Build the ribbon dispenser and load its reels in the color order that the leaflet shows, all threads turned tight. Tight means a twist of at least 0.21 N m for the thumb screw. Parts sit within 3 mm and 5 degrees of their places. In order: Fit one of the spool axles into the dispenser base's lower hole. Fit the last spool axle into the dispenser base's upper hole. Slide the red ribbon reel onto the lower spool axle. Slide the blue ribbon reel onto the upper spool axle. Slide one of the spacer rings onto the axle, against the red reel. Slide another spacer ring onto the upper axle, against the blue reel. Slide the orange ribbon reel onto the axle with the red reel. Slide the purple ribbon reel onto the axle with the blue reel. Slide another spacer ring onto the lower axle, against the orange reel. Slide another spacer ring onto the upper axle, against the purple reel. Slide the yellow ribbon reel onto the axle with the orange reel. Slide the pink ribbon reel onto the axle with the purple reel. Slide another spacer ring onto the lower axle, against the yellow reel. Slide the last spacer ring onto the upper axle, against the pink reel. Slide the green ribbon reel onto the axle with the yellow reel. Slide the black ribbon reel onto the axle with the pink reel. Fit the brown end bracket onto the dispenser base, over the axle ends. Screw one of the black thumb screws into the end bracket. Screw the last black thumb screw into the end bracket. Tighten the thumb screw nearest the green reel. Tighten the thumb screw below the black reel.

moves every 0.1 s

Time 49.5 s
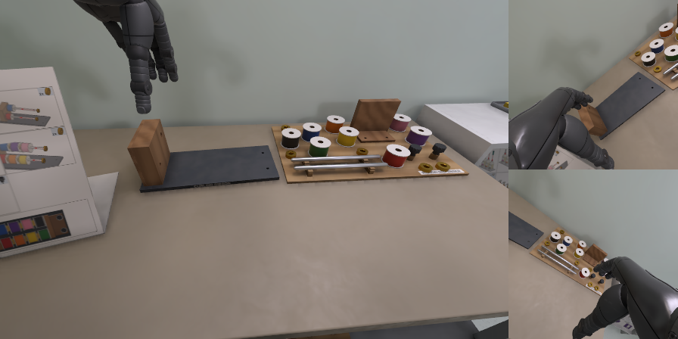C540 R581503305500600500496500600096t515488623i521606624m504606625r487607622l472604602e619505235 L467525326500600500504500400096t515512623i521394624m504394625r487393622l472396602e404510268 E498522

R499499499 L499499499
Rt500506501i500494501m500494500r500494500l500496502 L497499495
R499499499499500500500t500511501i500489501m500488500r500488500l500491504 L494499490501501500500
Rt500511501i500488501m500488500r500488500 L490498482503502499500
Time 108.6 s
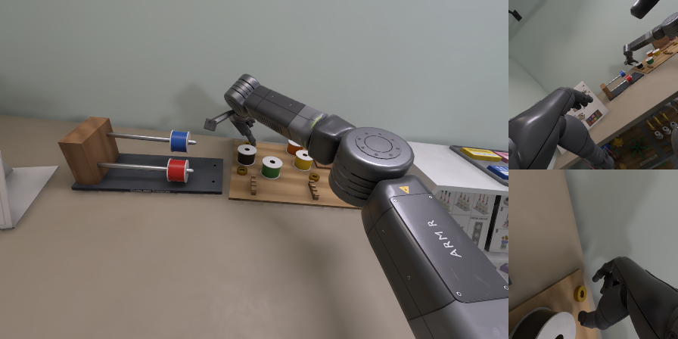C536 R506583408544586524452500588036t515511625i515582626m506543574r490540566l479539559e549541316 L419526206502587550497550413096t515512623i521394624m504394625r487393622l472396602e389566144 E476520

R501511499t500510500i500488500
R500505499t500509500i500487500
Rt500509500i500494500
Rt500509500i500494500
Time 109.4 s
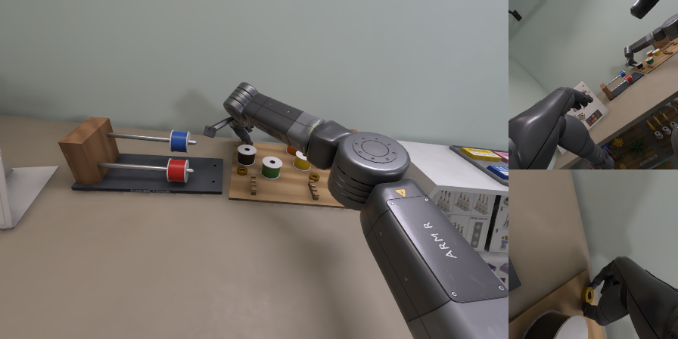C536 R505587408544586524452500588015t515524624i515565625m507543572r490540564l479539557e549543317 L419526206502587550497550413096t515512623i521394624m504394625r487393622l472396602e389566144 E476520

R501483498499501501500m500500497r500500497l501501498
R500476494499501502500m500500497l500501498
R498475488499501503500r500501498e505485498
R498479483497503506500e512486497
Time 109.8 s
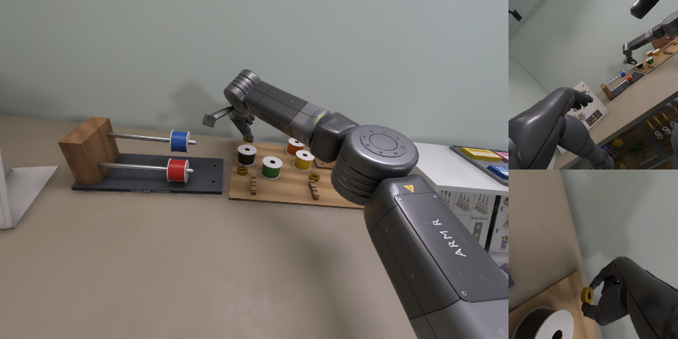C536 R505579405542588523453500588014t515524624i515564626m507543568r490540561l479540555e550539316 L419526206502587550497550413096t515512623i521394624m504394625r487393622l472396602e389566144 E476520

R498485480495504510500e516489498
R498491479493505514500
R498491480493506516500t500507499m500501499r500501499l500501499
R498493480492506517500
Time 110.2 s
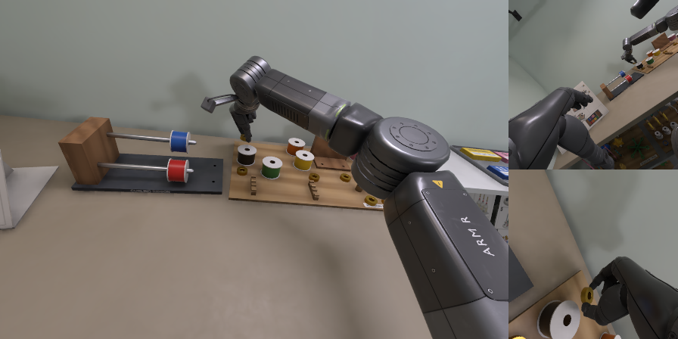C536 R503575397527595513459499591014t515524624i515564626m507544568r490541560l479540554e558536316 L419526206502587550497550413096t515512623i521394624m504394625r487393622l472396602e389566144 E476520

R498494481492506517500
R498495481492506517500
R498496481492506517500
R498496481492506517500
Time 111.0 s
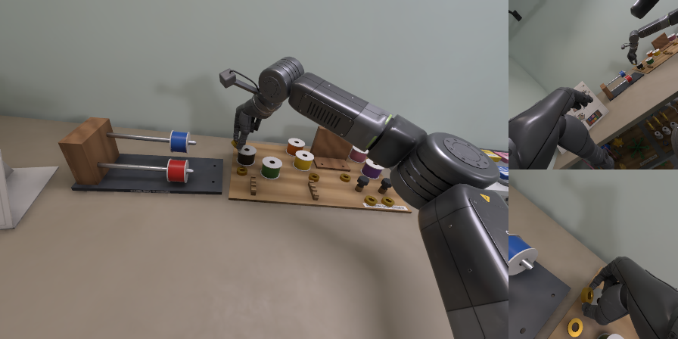C536 R498572382482598492474503597015t515524624i515564626m507544567r490542560l478541554e576539314 L419526206502587550497550413096t515512623i521394624m504394625r487393622l472396602e389566144 E476520

R497499481492506517500
R496499481492506517500
R496499481492506517500
R496501481492506517500
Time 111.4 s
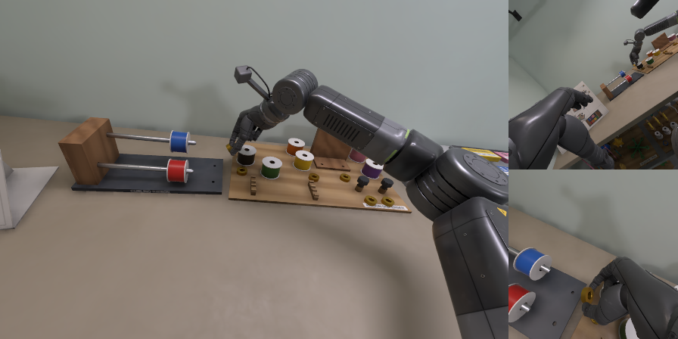C536 R495572373455588484482509598015t514524624i515564626m507544567r490542560l478541554e585544312 L419526206502587550497550413096t515512623i521394624m504394625r487393622l472396602e389566144 E476520

R495501481492506517500
R494503481492506517500e518510493
R493504482492506517500
R491506483492506517500
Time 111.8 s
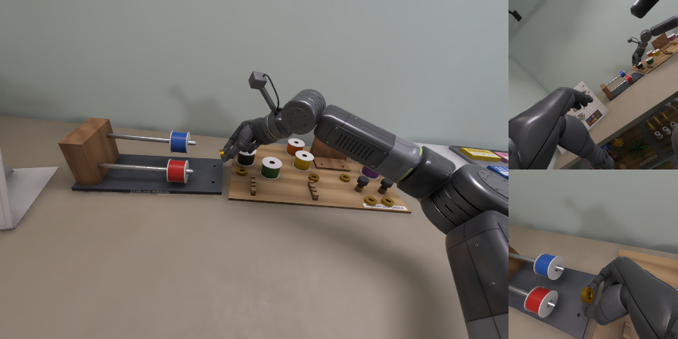C536 R491573365434572480488516598015t514524624i515564626m507544567r490542560l478541554e593549309 L419526206502587550497550413096t515512623i521394624m504394625r487393622l472396602e389567144 E476520

R489508484492506517500
R487511485493505516500
R485513485494504514500
R484513486495503510500
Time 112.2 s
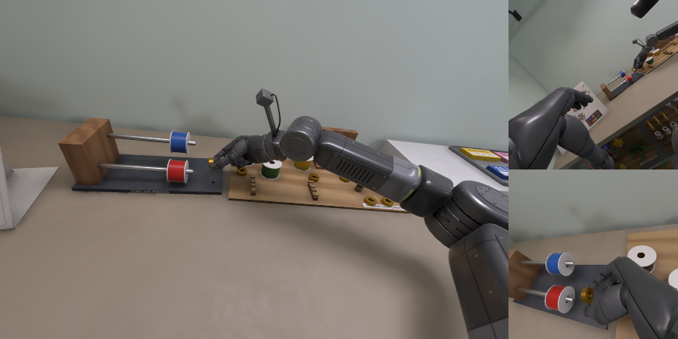C536 R485577359418554479491524597015t514524624i515564626m507544567r490542560l478541554e596555308 L419526206502587550497550413096t515512623i521394624m504394625r487393622l472396602e389567144 E476520

R485512487497502506500
R490507491499501503500
hold
hold
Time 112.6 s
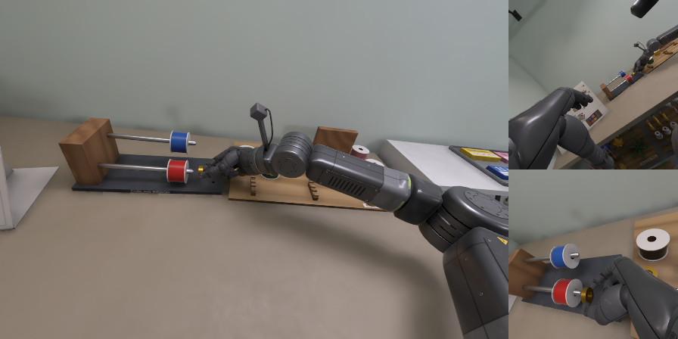C536 R480580356415548479491526596015t514524624i515564626m507544567r490542560l478541554e595558308 L419526206502587550497550413096t515512623i521394624m504394625r487393622l472396602e389567144 E476520

hold
R498501502e497497502
R494504504
R491503503
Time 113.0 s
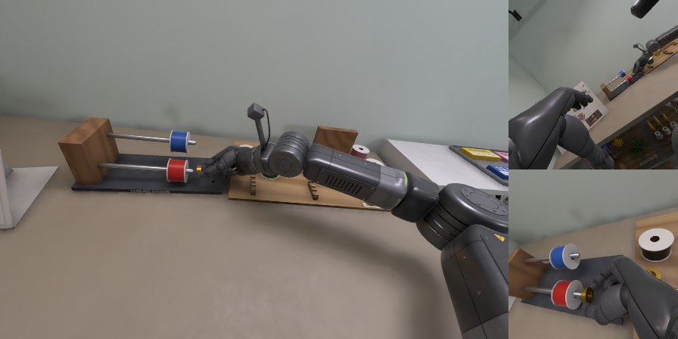C536 R479581356415548479491526596015t514524624i515564626m507544567r490542560l478541554e594557309 L419526206502587550497550413096t515512623i521394624m504394625r487393622l472396602e389566144 E476520

R489501500
R486498498
R483498497
R483498498
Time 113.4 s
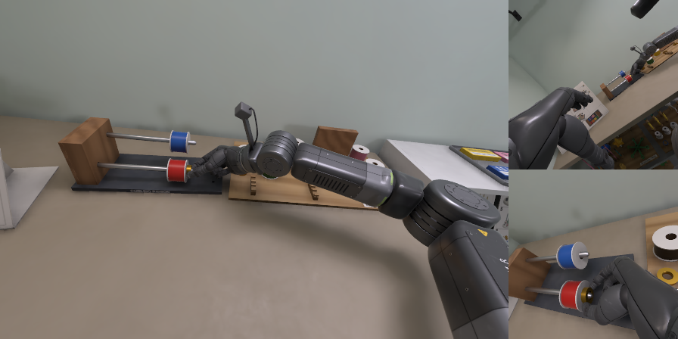C536 R472581356415548479491526596015t514524624i515564626m507544567r490542560l478541554e589557311 L419526206502587550497550413096t515512623i521394624m504394625r487393622l472396602e389566144 E476520

R485499498
R491499499
Rt502506499
hold
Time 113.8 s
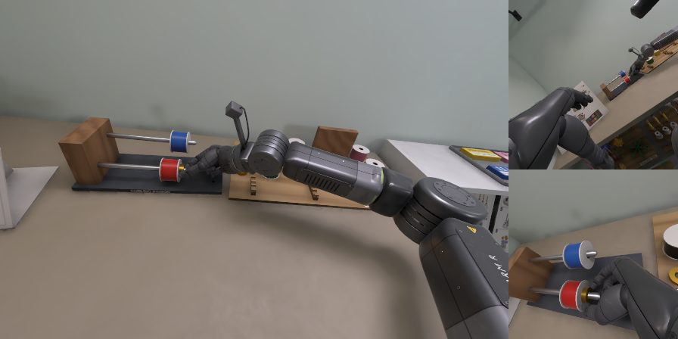C536 R469581356415548479491526596015t515524624i515564626m507544567r490542560l478541554e585558313 L419526206502587550497550413096t515512623i521394624m504394625r487393622l472396602e389566144 E476520

hold
hold
Rt500503499i500497499
Rt499500500i500500501
Rt500499500i500501500
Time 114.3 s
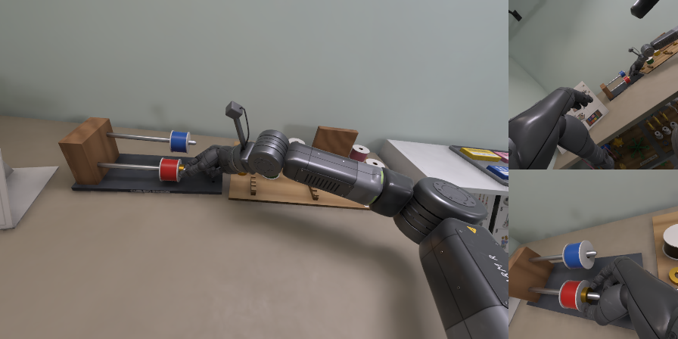C536 R469581356415548479491526596016t515524624i515565626m507544567r490542560l478541554e585558312 L419526206502587550497550413096t515512623i521394624m504394625r487393622l472396602e389566144 E476520

Rt500498500i500502500
Rt500498500i500502499
R501497500t500497500i500503500
R506493501t500493500i500510500m500500502r500500502l500500502
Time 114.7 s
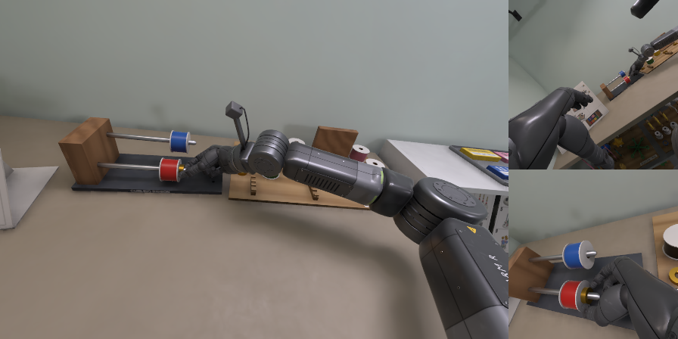C536 R469581356415548479491526596019t515521624i515567626m507544567r490542560l478541554e585558312 L419526206502587550497550413096t515512623i521394624m504394625r487393622l472396602e389566144 E476520

R513487504t500488500i500514500r500500503l501498503
R520482506501499498500t500485500i500517499m499501503
R522480508503498494500t500483500i500517499m499499505r500500502l501499503
R519483507505496489500t500489500r500500502l500500502e504482498
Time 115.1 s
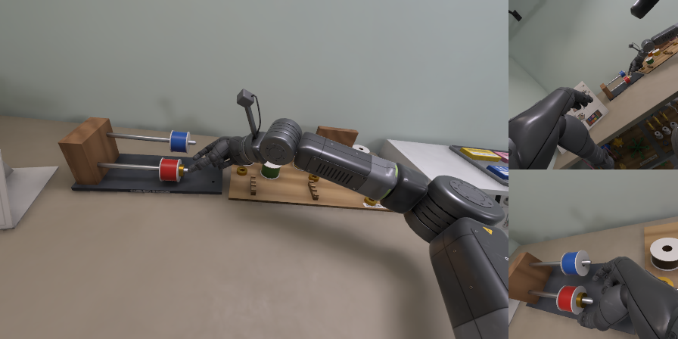C536 R476575358417552479491525596045t515505625i515587625m506544571r490542563l479539557e589555311 L419526206502587550497550413096t515512623i521394624m504394625r487393622l472396602e389566144 E476520

R514488506507495486500t500496500m500499503r500500502l500500502
R510492504508494484500i500501500
R509494504508494482500r500499501l500500501
R509495503508494482500r500499501
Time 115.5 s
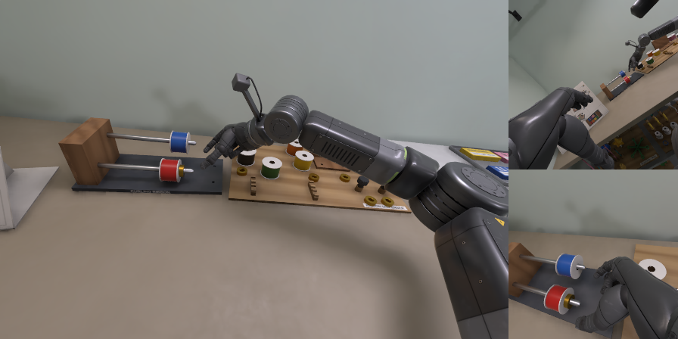C536 R481572361432571480488517598052t515501625i515592625m506543574r490541565l479539559e587548312 L419526206502587550497550413096t515512623i521394624m504394625r487393622l472396602e389567144 E476520

R508496503508493483500
R509497503508494483500
R508498503508494483500
R508498503508494482500
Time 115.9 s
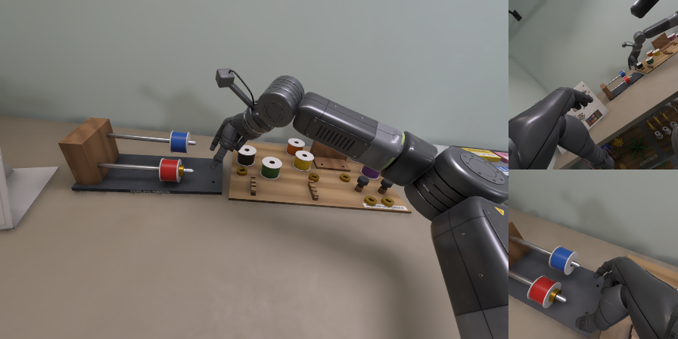C536 R485572362454587483482509598052t515501625i515592625m506543574r490541566l478539559e583543313 L419526206502587550497550413096t515512623i521394624m504394625r487393622l472396602e389567144 E476520

R508499503508494482500e486484502
R508499503508494483500e488484501
R508499503508493483500
R508500503508493483500
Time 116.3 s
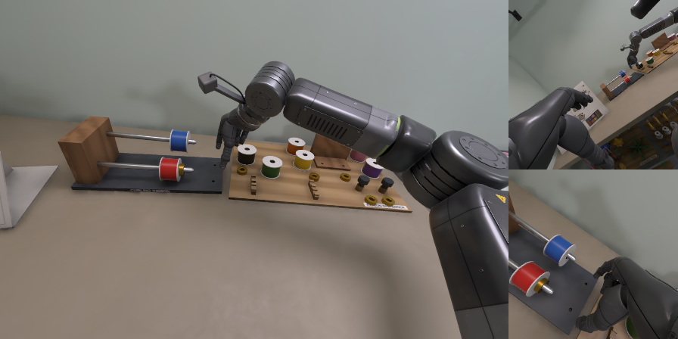C536 R489572364478597490475504597052t515501625i515592625m506543574r490541566l478539559e578537313 L419525205502587550497550413096t515512623i521394624m504394625r487393622l472396602e389566144 E476520

R508500503508494483500
R508501503508494482500
R508501502508494482500
R508501502508494483500
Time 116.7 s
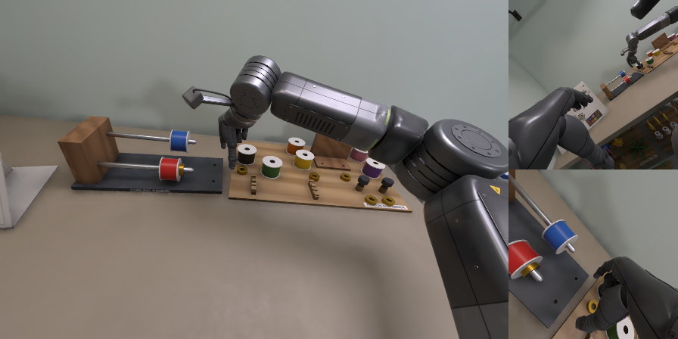C536 R493573366504600501467501594052t515501625i515592625m506543574r490541566l478539559e573533313 L419525205502587550497550413096t515512623i521394624m504394625r487393622l472396602e389566144 E476520

R508502502508493483500
R508501503508493483500e490490499
R508502503508494483500
R509502502508495484500
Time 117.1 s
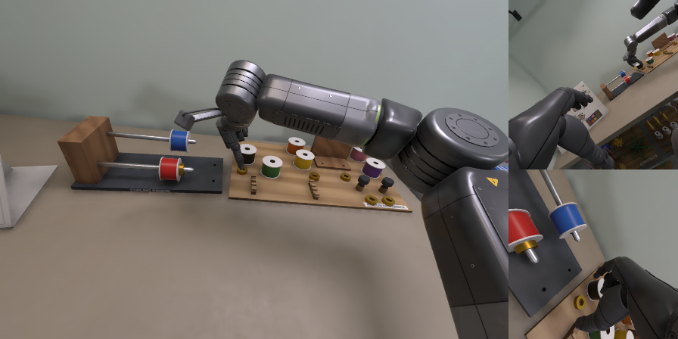C536 R497574367528595513458499591052t515501625i515592625m506543574r490541566l478539559e570530313 L419525205502587550497550413096t515512623i521394624m504394625r487393622l472396602e389566144 E476520

R510503503507495485500
R512503504506495488500
R514504505504496491500
R510502503
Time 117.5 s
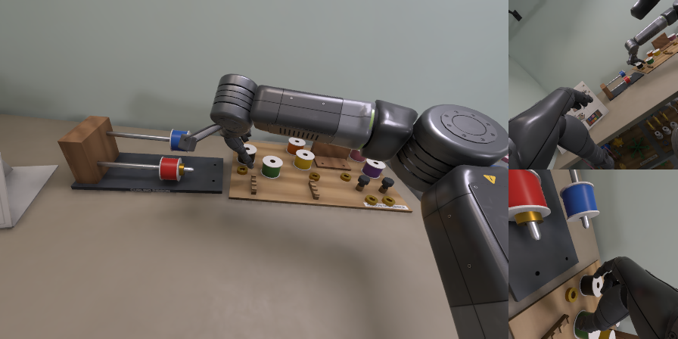C536 R502575369543587524452500588052t515501625i515592625m506543574r490541566l478539559e569529313 L419525205502587550497550413096t515512623i521394624m504394625r487393622l472396602e389566144 E476520

hold
hold
hold
hold
R501503500t500504500i500494500
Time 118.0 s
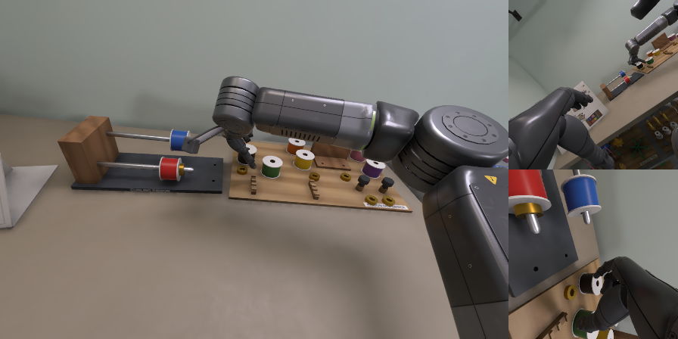C536 R503575370544587524452500588051t515501625i515592625m506543574r490541566l478539559e570529313 L419525205502587550497550413096t515512623i521394624m504394625r487393622l472396602e389566144 E476520

R501506500t500510500i500488500
R501509500t500511500i500487500
R501510499t500510500i500488500
R501511499t500509500i500495500
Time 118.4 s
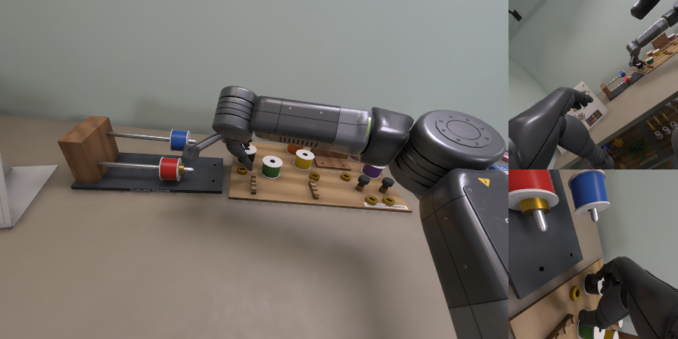C536 R503580370544587524452500588032t515513625i515576625m506543574r490541566l478539559e569531313 L419525205502587550497550413096t515512623i521394624m504394625r487393622l472396602e389566144 E476520

R501511499501500500500t500509500i500495500
R501511500t500500499i500496500e497502501
R501510500t501504499i501490499m500500498r500500498l500500498
R501507500500500500500t500502500i500499500m500500501r500500501l501500500
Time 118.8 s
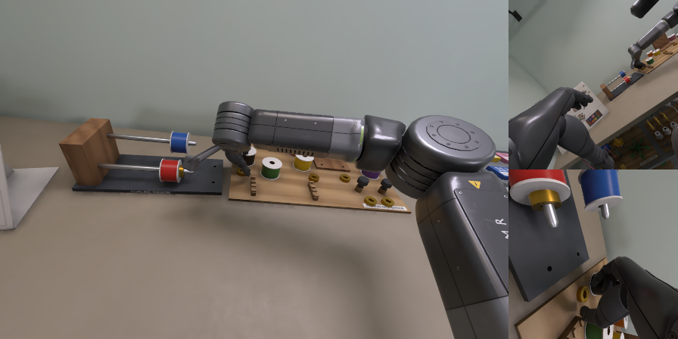C536 R503585371544586525452499588022t515519624i516569625m506543573r490541565l478539558e569533314 L419526206502587550497550413096t515512623i521394624m504394625r487393622l472396602e389567144 E476520

R501507499t500505500i500498500m500500501r500500501
R501505500t499501500i499504500l500500501
R501503499
R501501499
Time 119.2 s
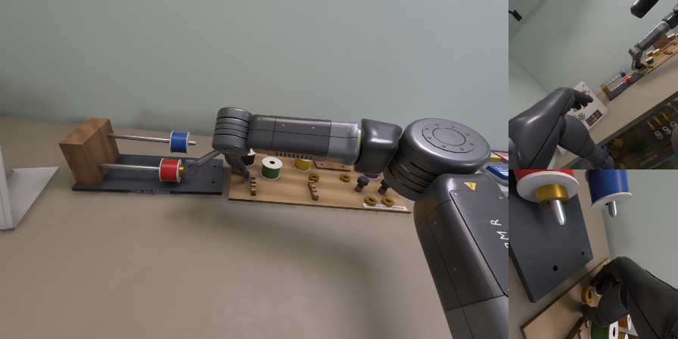C536 R503587370544586524452500588022t515521624i515573625m506543574r490541566l478539559e569534314 L419526206502587550497550413096t515512623i521394624m504394625r487393622l472396602e389567144 E476520

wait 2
Rt501499501
Rt501502501i500499501
Rt501505500i500493500
R501500500499501500500t501506500i500495500
R501500500500500500500t501506500i500494500
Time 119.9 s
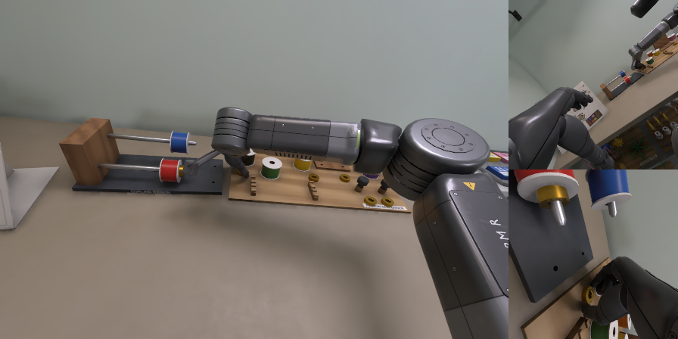C536 R502587370544587524452500588017t514524625i515569625m506543574r490541566l478539559e568534315 L419526206502587550497550413096t515512623i521394624m504394625r487393622l472396602e389567144 E476520

R501498500t500505500i500495500
R502491499t501504499i501496499
R501483500500500501500t501508498i501492498m500500497r500500497l501501498
R499477500499501504500t501506498i501494498
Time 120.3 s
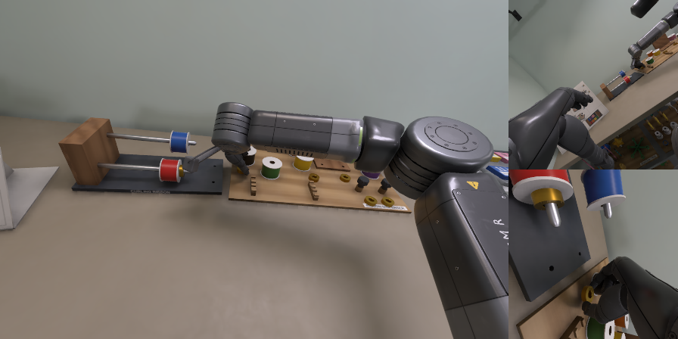C536 R502584370544587524452500588014t515526625i515567625m506543574r490541565l479539559e569533314 L419526206502587550497550413096t515512623i521394624m504394625r487393622l472396602e389567144 E476520

R498478500498502508500t500504499i500496499m500500497r500500497l501500497
R497482501497503512500m500500497r500500497l500500498
R497487501496503516500m500500497r500500497l500500498
R497491501495504518500t501504499m500500497r500501498l500501498e514503498
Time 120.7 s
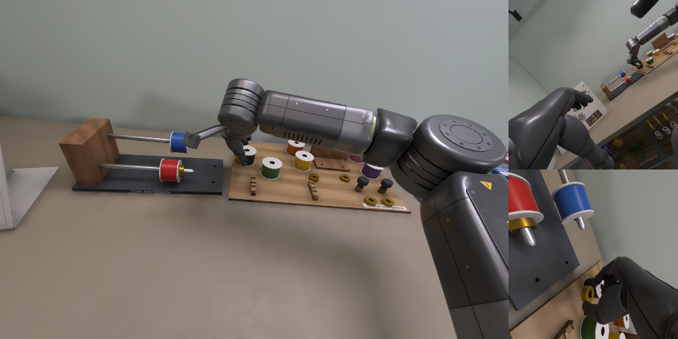C536 R500577371533592520455497589014t515526624i515567625m506543570r490540562l479540556e572533314 L419526206502587550497550413096t515512623i521394624m504394625r487393622l472396602e389567144 E476520

R497493501494504518500e513503498
R496493502494504518500
R495494501495503518500
R496495501495503518500
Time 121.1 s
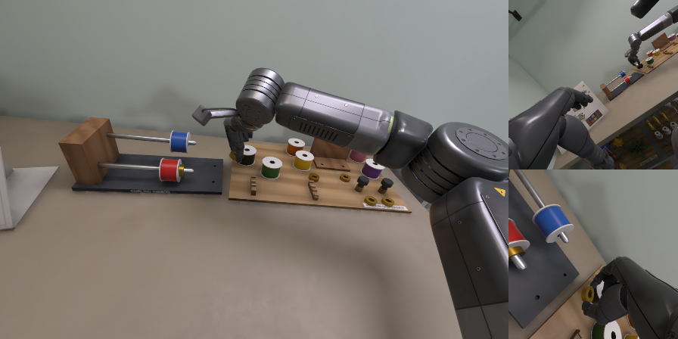C536 R497575371506599510462493592014t515526624i515567625m506543567r490541560l479541554e577535313 L419526206502587550497550413096t515512623i521394624m504394625r487393622l472396602e389566144 E476520

R496496501494504518500
R496496501494504518500
R495497501495504518500
R495497501495504518500
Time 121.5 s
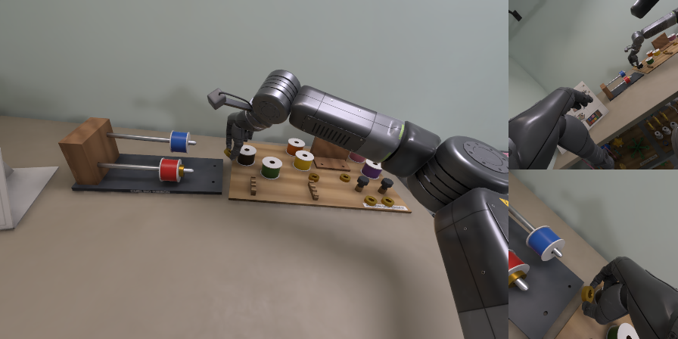C536 R494573371481598503469491595014t515526624i515567625m506543567r490541560l479541554e582539312 L419526206502587550497550413096t515512623i521394624m504394625r487393622l472396602e389567144 E476520

R495498501495504518500e511509498
R495498501495503518500
R495497500495503518500
R495497500494504518500
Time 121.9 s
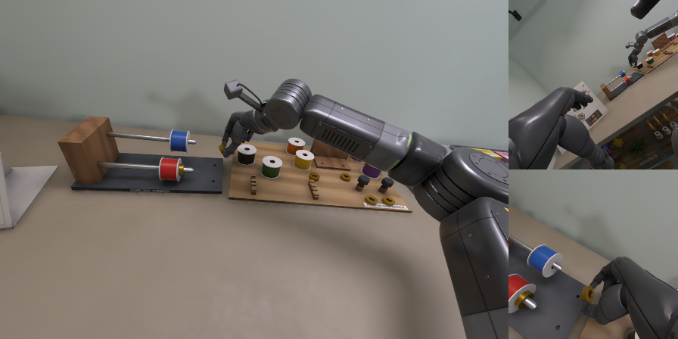C536 R491572371457590497476491597014t515526624i515567625m506543567r490541560l479541554e587543311 L419526206502587550497550413096t515512623i521394624m504394625r487393622l472396602e389566144 E476520

R495498500494504518500
R495499501495503518500
R495499501495503518500
R495499501495504518500
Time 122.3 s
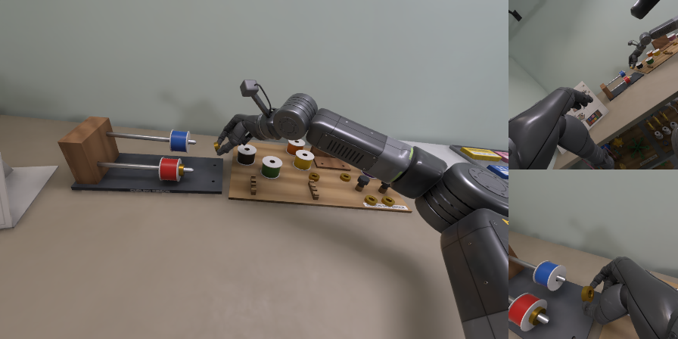C536 R487571372435576494483494598014t515526624i515567625m506543567r490541560l479541554e590549310 L419526206502587550497550413096t515512623i521394624m504394625r487393622l472396602e388566144 E476520

R493498500495504518500e505510498
R493499500495504517500t499504499i501496499r499500499
R493498500495503515500
R491499500496502513500
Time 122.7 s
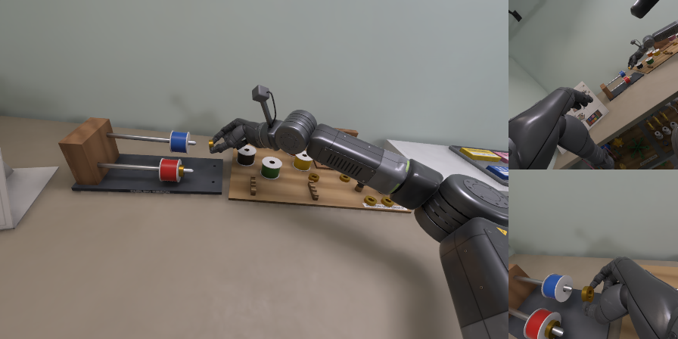C536 R483571372419558493489498599014t514526624i515567625m506543567r490541560l479541554e592554310 L419526206502587550497550413096t515512623i521394624m504394625r487393622l472396602e389567144 E476520

R489497500497502510500
R492497499
hold
hold
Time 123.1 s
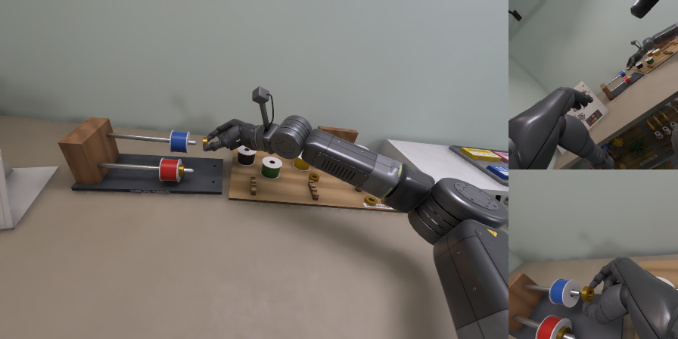C536 R480570372414550493491500600014t514526624i515567625m506543567r490541560l479541554e591556310 L419526206502587550497550413096t515512623i521394624m504394625r487393622l472396602e389566144 E476520

hold
R495500501t502505499
R489501501
R486501500
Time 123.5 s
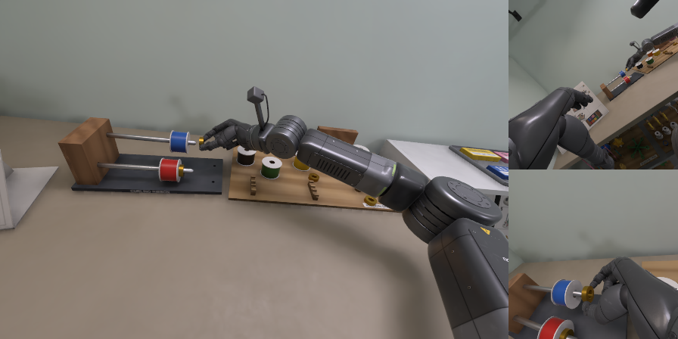C536 R477570373414550492491500600014t515526624i515567625m506543567r490541560l479541554e588556311 L419526206502587550497550413096t515512623i521394624m504394625r487393622l472396602e389566144 E476520

R488500499
R487498498
R486498498
R485498499e487497505
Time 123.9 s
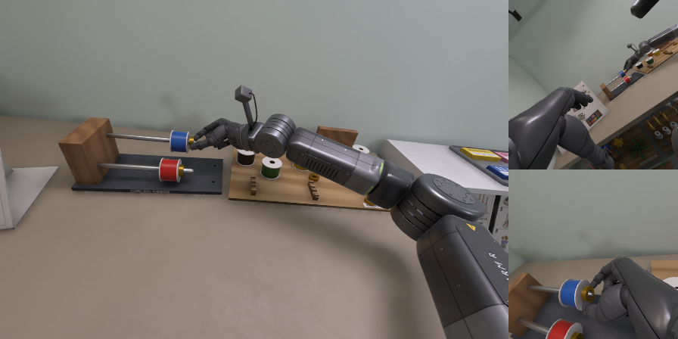C536 R471570372414550492491500600014t515526624i515567625m506543567r490541560l479541554e584556313 L419526206502587550497550413096t515512623i521394624m504394625r487393622l472396602e389566144 E476520

R485498499
R491498499
hold
hold
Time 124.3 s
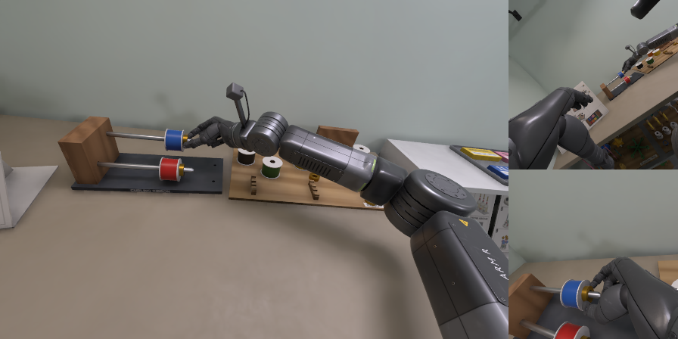C536 R468570372414550493491500600014t515526624i515567625m506543567r490541560l479541554e581555314 L419526206502587550497550413096t515512623i521394624m504394625r487393622l472396602e389566144 E476520

R501499499
Rt500503500i500497500
Rt500501500i500499500
R501499500500499500500t500499500i500501500
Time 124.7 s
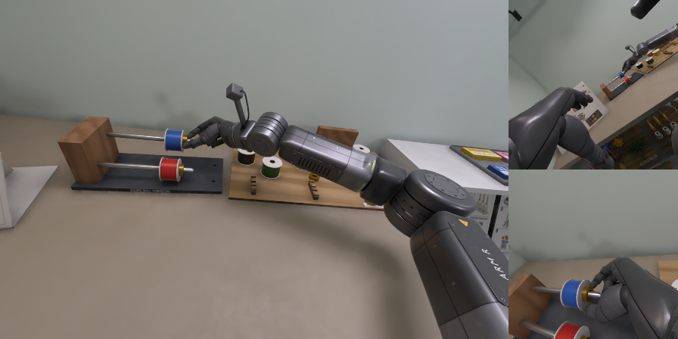C536 R468570372414550493491500600015t515526624i515568625m506543567r490541560l479541554e581555314 L419526206502587550497550413096t515512623i521394624m504394625r487393622l472396602e389566144 E476520

Rt500499500
R501498499500501501500t500498500i500502500
Rt500497500i500502500
R502499499t500494500i500506500m500500501r500500501l500500501
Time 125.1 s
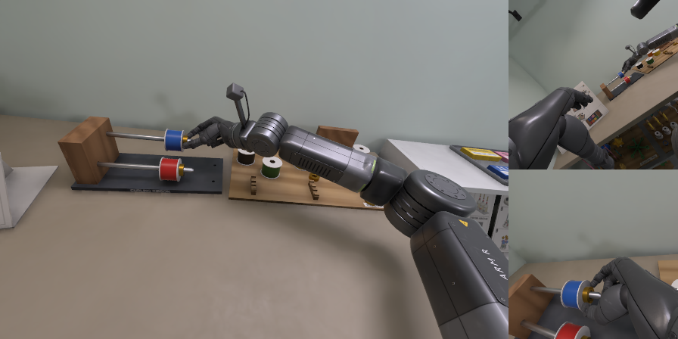C536 R468570372414550493492500600019t515523624i515570625m506543567r490541560l479541554e581556314 L419526206502587550497550413096t515512623i521394624m504394625r487393622l472396602e389566144 E476520

R508498500t500489500i500511500m500500504r500500502l500500502
R516497501t500485500i500516500m500500505r500500503
R526495504501499499500t500482500i500518500m500500505r500501503l500500502
R533495506501499497500t500482500i500518500r500500502
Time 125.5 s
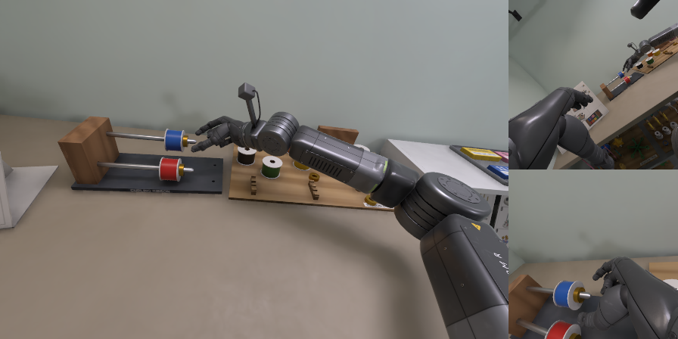C536 R475569373414551493491499600047t515505625i515590626m506543573r490541563l478541557e585555313 L419526206502587550497550413096t515512623i521394624m504394625r487393622l472396602e389566144 E476520

R537495509503497493500i500511500r500500502l500500502
R537496512506495488500r500500502
R533497513507494485500r500500502e508488496
R527498511508494483500l501499501
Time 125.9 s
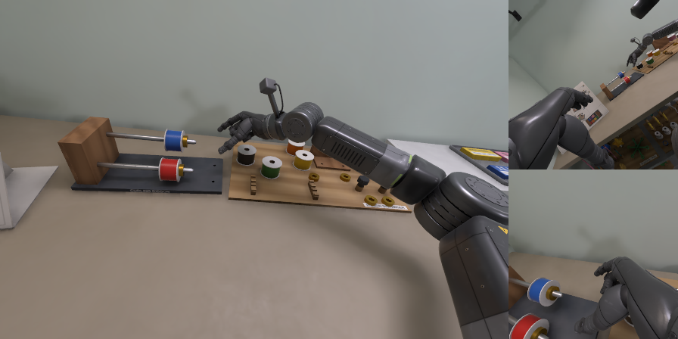C536 R488569378423563492485495599060t515495624i515598626m506543574r490541565l478541558e591552310 L419526206502587550497550413096t515512623i521394624m504394625r487393622l472396602e388566144 E476520

R523498510508494483500r500499501
R522499510508494483500
R521499510508494483500
R522499510508494483500
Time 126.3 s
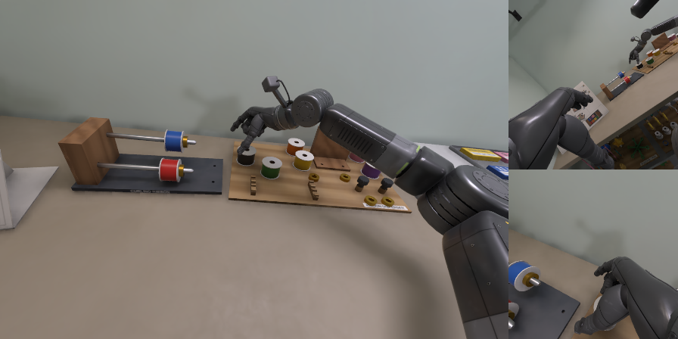C536 R499570383444582495473488596060t515495624i515598626m506543574r490540566l479540559e591549310 L419526206502587550497550413096t515512623i521394624m504394625r487393622l472396602e389566144 E476520

R522499510508494483500
R521499510508494483500
R521500510508494483500
R520500509508494483500
